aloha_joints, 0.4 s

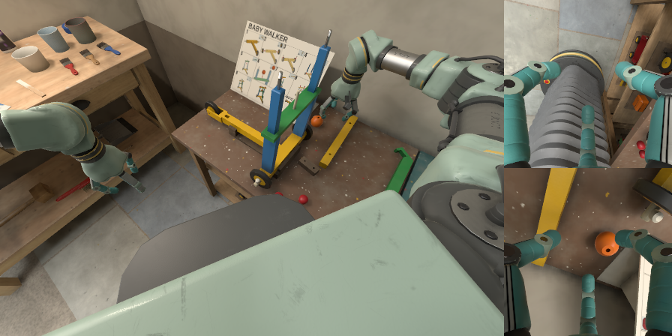R joints 76 66 -85 77 -125 95 135, 496 -531 127, 3 -5 -100, 89 46 1, 70, tips 0 -43 147, 37 22 147, -37 22 147. L joints 105 41 -125 113 112 -73 -111, 453 217 148, 0 0 -100, 94 -33 0, 70, tips 0 43 147, 37 -21 146, -36 -21 147. Torso joints 389. Base. Camera 89 -27 648, 48 -19 -86, -37 -93 0
[1.835, 0.713, -2.183, 1.965, 1.949, -1.279, -1.940, 0.49, 0.000, 0.043, 0.147, 0.037, -0.021, 0.146, -0.036, -0.021, 0.147, 1.323, 1.158, -1.491, 1.341, -2.188, 1.651, 2.358, 0.49, 0.000, -0.043, 0.147, 0.037, 0.022, 0.147, -0.037, 0.022, 0.147, 0.389, 0.000, 0.000, 0.000]

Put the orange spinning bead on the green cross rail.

[1.837, 0.714, -2.184, 1.970, 1.948, -1.279, -1.936, 0.49, 0.000, 0.044, 0.147, 0.037, -0.021, 0.146, -0.037, -0.021, 0.147, 1.287, 0.899, -1.479, 0.866, -2.111, 1.617, 2.184, 0.49, 0.000, -0.043, 0.147, 0.037, 0.022, 0.147, -0.037, 0.022, 0.146, 0.389, 0.000, 0.000, 0.000]
